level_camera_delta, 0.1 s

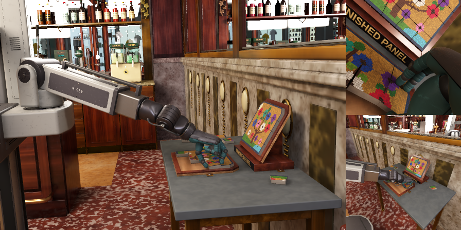R 130 379 1248, 23 97 -1, 97 -23 6, 40, tips 15 16 122, 24 71 123, 7 71 123, -8 29 65, -17 31 57. Base. Camera 410, -1 16 99, 100 4 0

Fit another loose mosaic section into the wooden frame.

R500491499500500500510t500494500i500508500m500508500r500500503l500500504 B500500500
